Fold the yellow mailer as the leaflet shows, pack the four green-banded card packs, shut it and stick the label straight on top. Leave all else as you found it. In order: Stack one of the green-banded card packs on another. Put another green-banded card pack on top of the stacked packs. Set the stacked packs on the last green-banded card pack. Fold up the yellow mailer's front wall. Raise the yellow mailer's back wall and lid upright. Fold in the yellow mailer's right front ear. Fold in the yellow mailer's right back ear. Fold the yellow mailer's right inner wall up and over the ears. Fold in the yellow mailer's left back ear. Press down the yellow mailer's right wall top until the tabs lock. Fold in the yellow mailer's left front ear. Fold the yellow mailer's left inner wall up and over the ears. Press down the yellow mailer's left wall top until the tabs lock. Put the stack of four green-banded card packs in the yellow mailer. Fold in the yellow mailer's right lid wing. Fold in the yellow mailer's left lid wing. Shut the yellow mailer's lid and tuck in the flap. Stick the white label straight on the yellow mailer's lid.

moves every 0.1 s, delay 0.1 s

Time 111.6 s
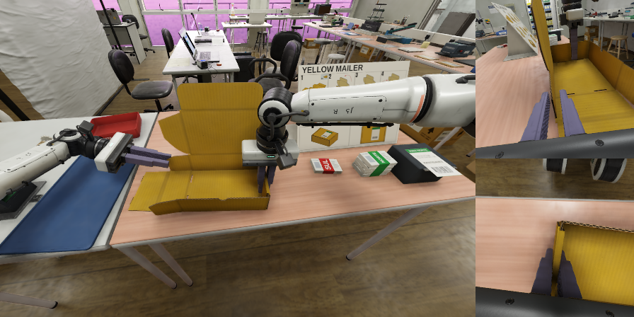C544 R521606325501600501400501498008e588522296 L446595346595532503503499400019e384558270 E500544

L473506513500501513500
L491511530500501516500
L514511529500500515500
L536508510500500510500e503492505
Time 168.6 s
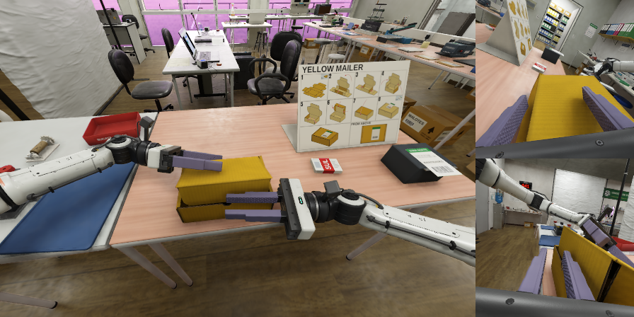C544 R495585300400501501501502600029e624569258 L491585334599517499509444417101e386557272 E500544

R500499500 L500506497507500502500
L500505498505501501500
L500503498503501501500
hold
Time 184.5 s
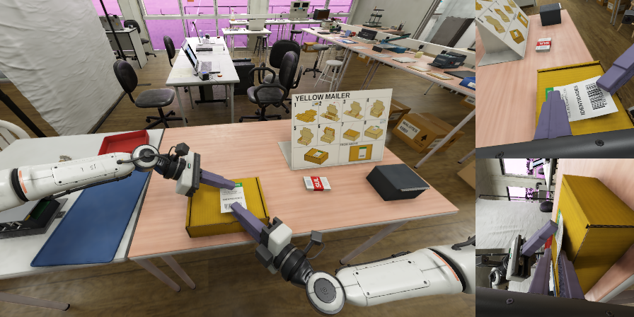C544 R499610313436518575503598479013e613574269 L499612334582557511513501401000e390554278 E500544

R523493485500484500500 L497503515
R529491492500482501500 L499504510
R530492498500482501500 L499504503
R527495501500485499500e520469479 L499504495
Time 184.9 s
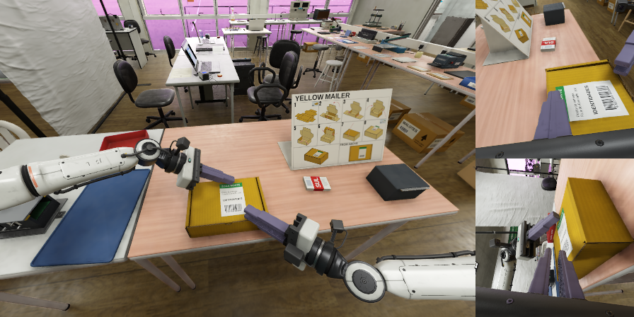C544 R510606309421517558507598481013e627561259 L498612339582557511512500401000e392555280 E500544

R523496502500488499500 L500504489
R520494503500489500500 L501504484
R523494503500488500500 L501504482
R526493503500486501500 L502504480
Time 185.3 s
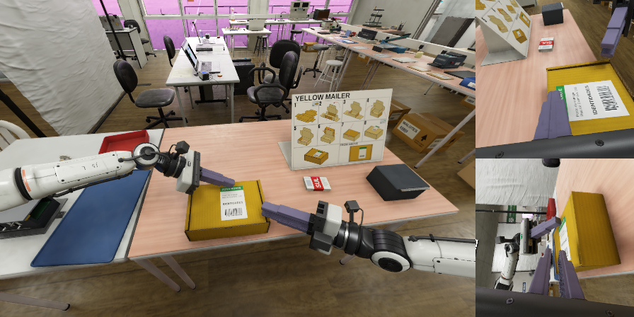C544 R520604310411518543511598483013e633549253 L498612335581557512513501401000e391554278 E500544

R528493502499484501500 L502505478
R528493501499483500500e500484503 L502505476
R525494500499485499537e500493501 L502505474
R514497499 L502505473
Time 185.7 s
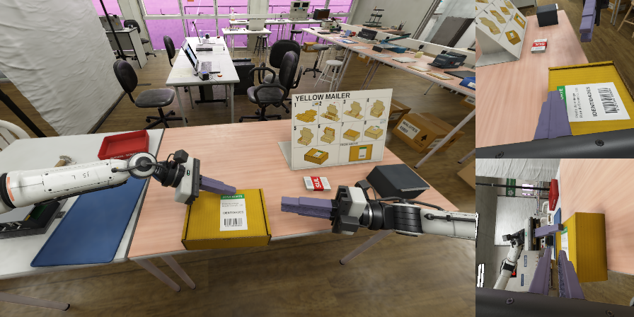C544 R533601311404518522515598486013e634539254 L500612327582557512513501401000e387553276 E500544

L502506473
L502506473
L502506473498501501500e496493497
L502507473e495492497
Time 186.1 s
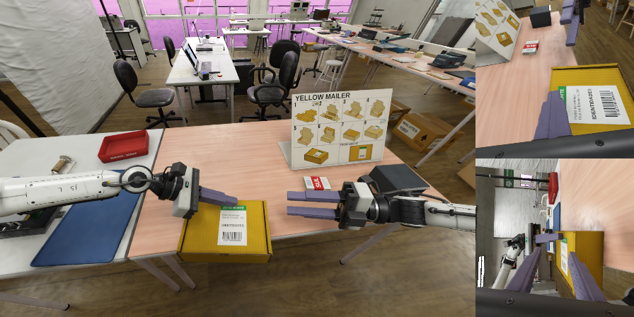C544 R535600311403518518516598486050e634538254 L501612317582556512514502401000e384550273 E500544

L502507475e497495498
L500507483e499496500
hold
R500500501500499500500
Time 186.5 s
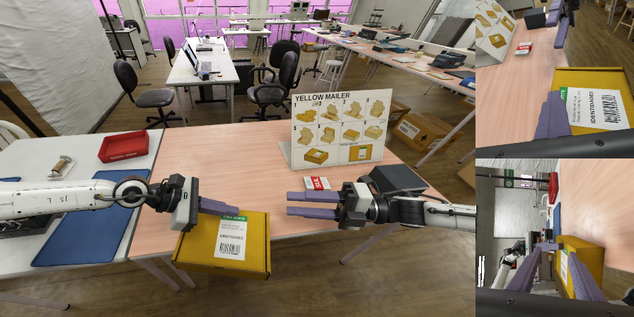C544 R535600311403518518516598486050e634538254 L502612311582556512514502401000e383548272 E500544

hold
hold
L498490496
L494475496498501502540
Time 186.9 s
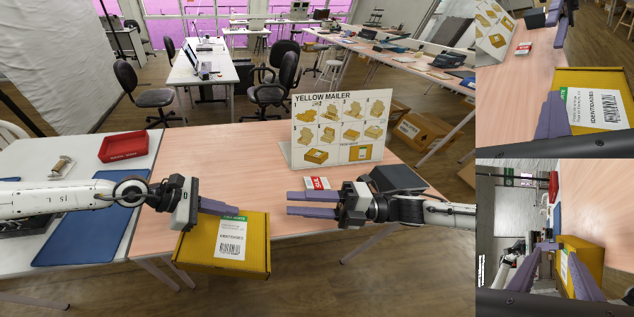C544 R535600311403518517516598486050e634538255 L501612310582556511513501401000e383548272 E500544

L480467501500500501540
L464473501500500500540
L454480501500501500540
L452485501499501500540
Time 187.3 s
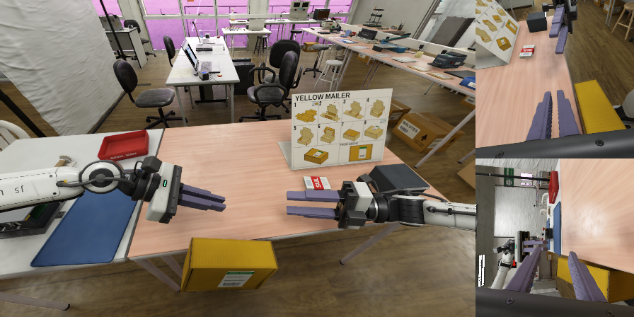C544 R535600311403518517516598486050e634538255 L490600310581557511513500401021e376542264 E500544

L455488502
L461491502
L476495501
hold
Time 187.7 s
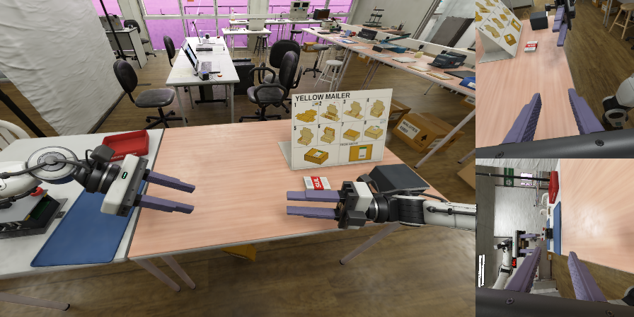C544 R535600311403518517516598486050e634538255 L472595310581557510513500401050e369541249 E500544

L500500501500500500500
hold
L500501500
hold
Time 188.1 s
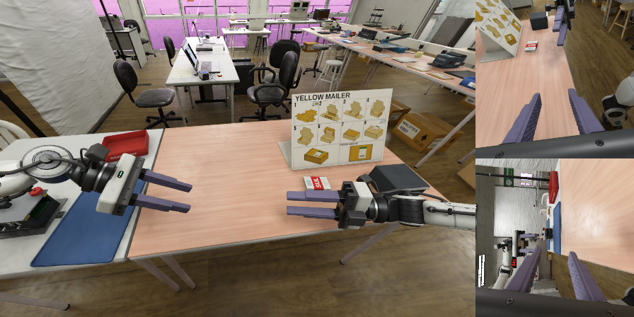C544 R535600311403518517516598486050e634538255 L471594310581557510512500401050e368541248 E500544

E499502
E499518
E500546
E500574
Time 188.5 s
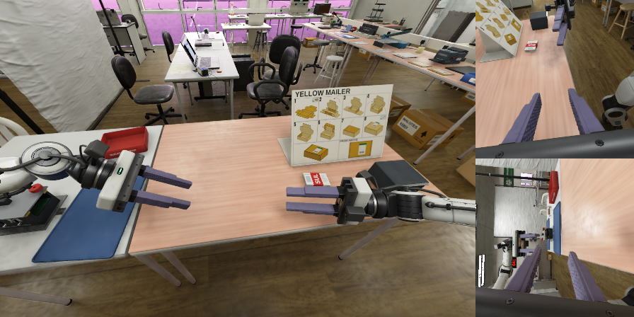C546 R535599312403518516516598486050e634537256 L471594311581557510513500401050e368540248 E500546

E500587
E500577
E500549
hold
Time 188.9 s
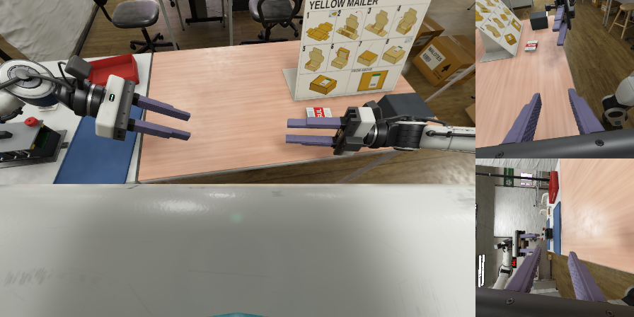C566 R535593317403518517516598486050e634531261 L471588317581557510513500401050e368534254 E500566

hold
hold
hold
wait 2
L505504489500501507540
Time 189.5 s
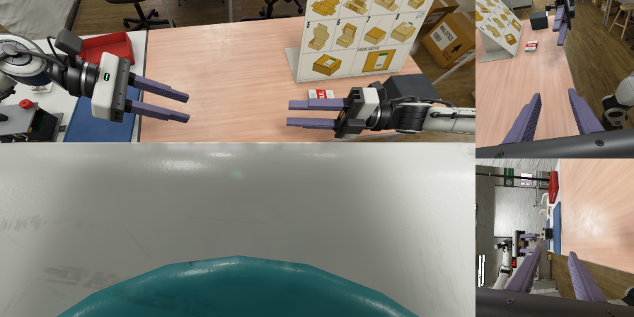C569 R535592318403518517516598486050e634530262 L471587318581557510513500401050e368533255 E500569

L511508479499503514500
L513509475499503517500
L513509475499503518500e508488522
L512509475499503518500e512488528
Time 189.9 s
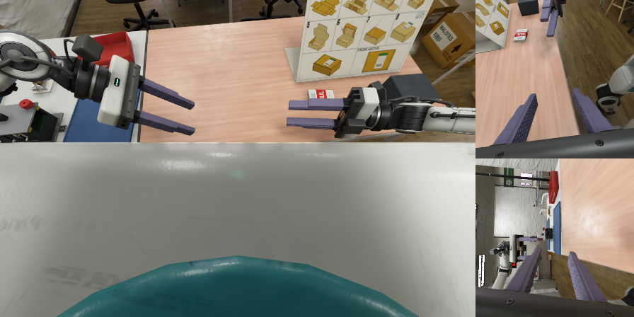C569 R535593318403518517516598486050e634530262 L475590310571570507509501400076e370531258 E500569

L512509475498503517500e517488532
L512509475498503517500
L512509476499503517500
L512509477499503517500
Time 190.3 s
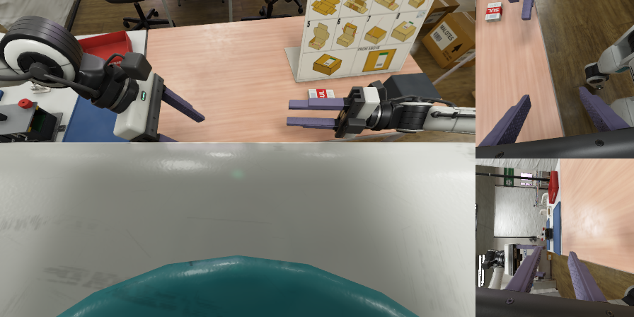C569 R535592318403518517516598486050e634530262 L480593299550587503504501400090e376525272 E500569

L510508479498503515500
L506504487499502508500
L502501496
L500500500500500500500
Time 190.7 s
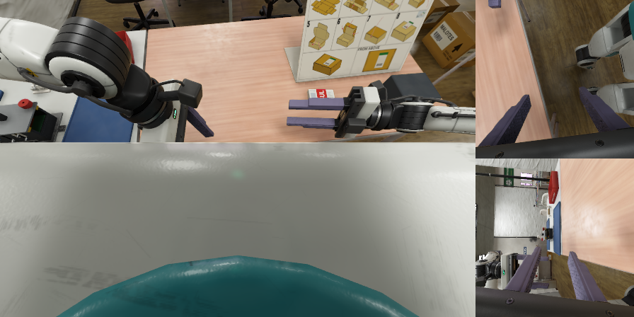C569 R535592318403518517516598486050e633530262 L484596291531595500500500400090e389520287 E500569

L500500500
L500500500
hold
B494500501
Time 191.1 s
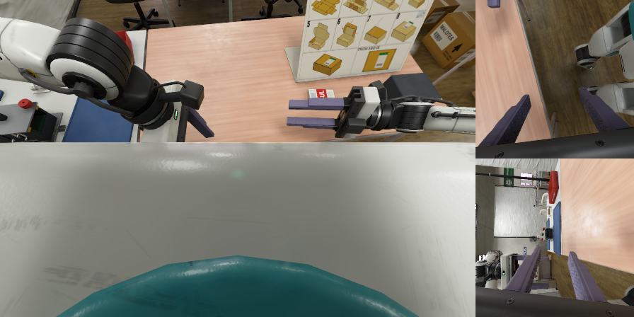C569 R535592318403518517516598486050e634530262 L484596291531595501500500400090e389520287 E500569

B483500501
B471500500
B461500500
B452500500
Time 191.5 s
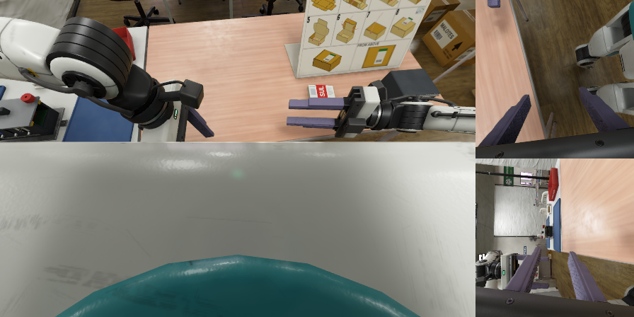C569 R535592318403518516516598486050e634530262 L484596291531595500500500400090e389520287 E500569

B444500501
B439500501
B437500501
B436500500
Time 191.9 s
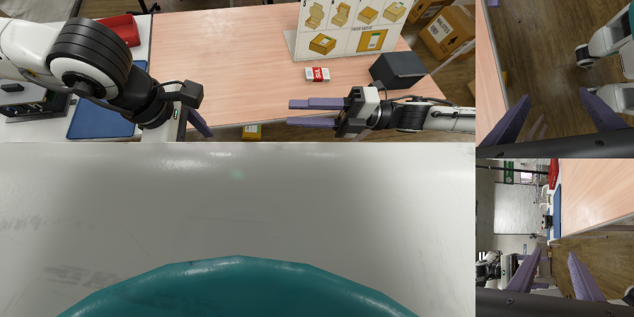C569 R535592318403518516516598486050e634530262 L484596291531595500500500400090e389520287 E500569

B438500500
B442500500
B448500501
B455500501
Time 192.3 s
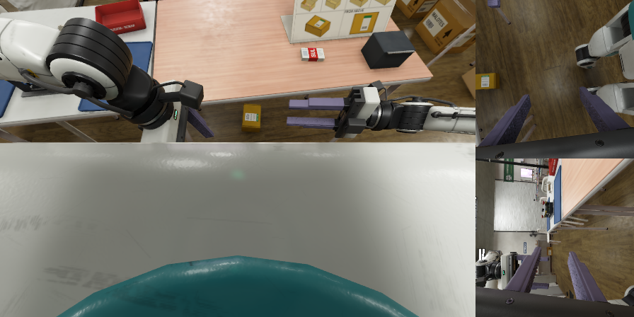C569 R535592318403518517516598486050e634530262 L484596291531595501500501400090e389520287 E500569

B465500500
B476500500
B488500500
hold
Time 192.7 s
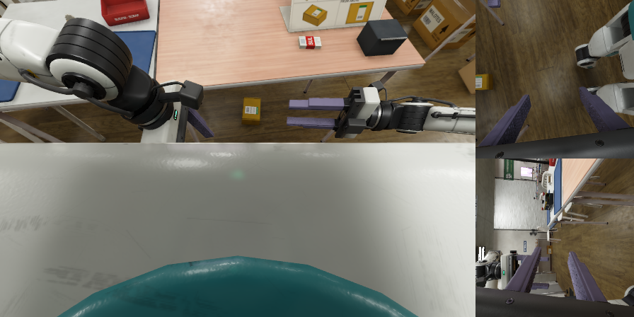C569 R535592319403518517516598486050e634530262 L484596291531595501500501400090e389520287 E500569

hold
hold
hold
hold
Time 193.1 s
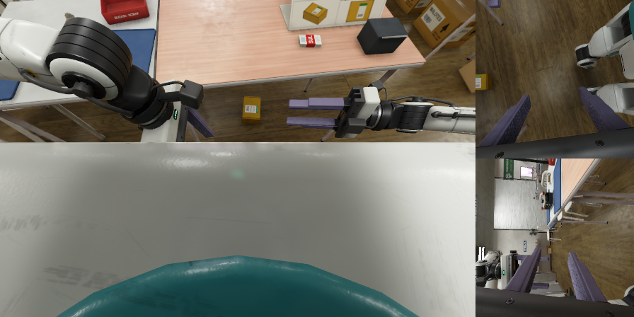C569 R535592318403518517516598486050e634530262 L484596291531595500500500400090e389520287 E500569

E500492
E500468
E500437
E500413
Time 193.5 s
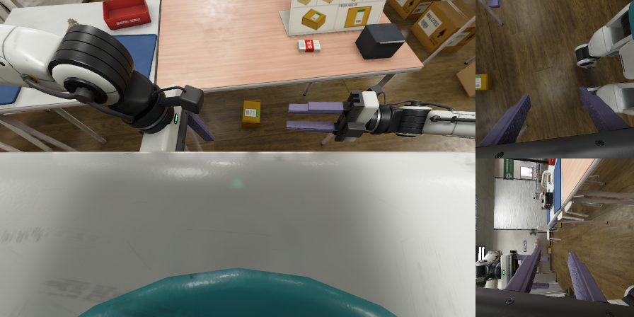C566 R535593318403518517516598486050e634530261 L484597290531595500500500400090e389521286 E500566

E500409
E500428
hold
hold
